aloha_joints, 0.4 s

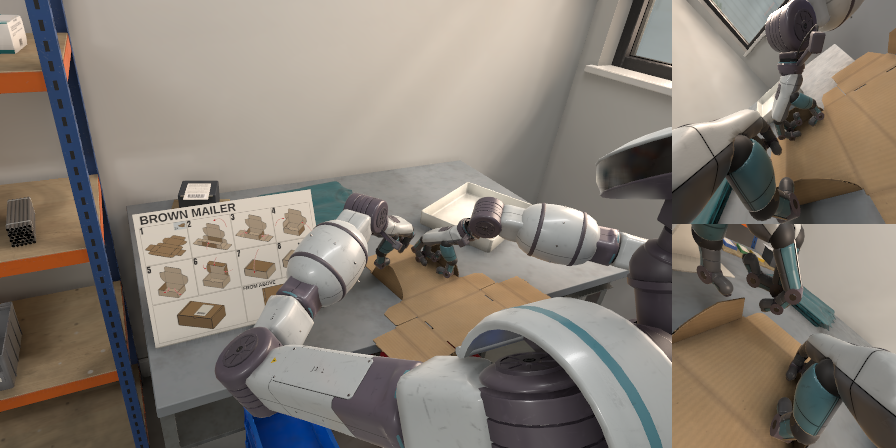R joints 86 48 -67 99 52 -57 29, 798 -189 -2, 0 1 -100, 93 38 0, 18, tips 24 31 130, 26 85 131, 8 54 91. L joints 84 28 -55 95 63 -59 -15, 795 -46 75, 20 -10 -98, -41 90 -17, 26, tips 25 -26 134, 25 -90 135, 9 -54 93. Torso joints 418. Base. Camera -126 542 800, 79 -35 -51, -38 -92 6
[1.459, 0.494, -0.968, 1.664, 1.101, -1.032, -0.261, 0.22, 0.025, -0.026, 0.134, 0.025, -0.090, 0.135, 0.009, -0.054, 0.093, 1.496, 0.846, -1.161, 1.728, 0.912, -0.998, 0.498, 0.15, 0.024, 0.031, 0.130, 0.026, 0.085, 0.131, 0.008, 0.054, 0.091, 0.418, 0.000, 0.000, 0.000]

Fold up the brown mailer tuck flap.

[1.490, 0.453, -0.961, 1.610, 0.944, -1.117, 0.017, 0.21, 0.024, -0.027, 0.133, 0.025, -0.090, 0.135, 0.009, -0.054, 0.092, 1.482, 0.839, -1.171, 1.712, 0.901, -0.983, 0.493, 0.19, 0.024, 0.028, 0.133, 0.025, 0.089, 0.135, 0.009, 0.054, 0.091, 0.417, 0.000, 0.000, 0.000]
